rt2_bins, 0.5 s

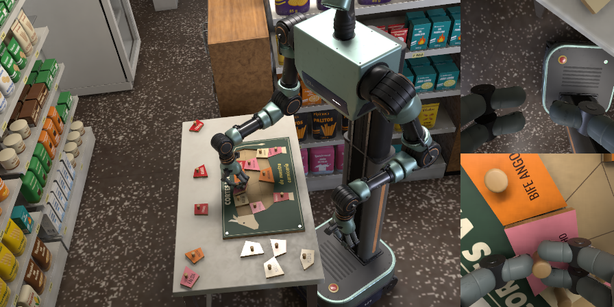R 393 -224 853, -7 17 -98, -59 78 18, 3, tips 0 -11 129, 12 9 130, -12 9 131. L 249 258 899, 0 0 -100, 0 -100 0, 18, tips 0 18 129, 12 -17 131, -12 -17 131. Base. Camera 965 987 2375, -30 -65 -70, -84 52 -12

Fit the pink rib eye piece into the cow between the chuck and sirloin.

0 128 129 122 108 123 128 254 128 128 128 128 128 128 128 127 128 128 128 128 128 128 128 218 128 128 128 128 128 128 128 128 128 128 128 128
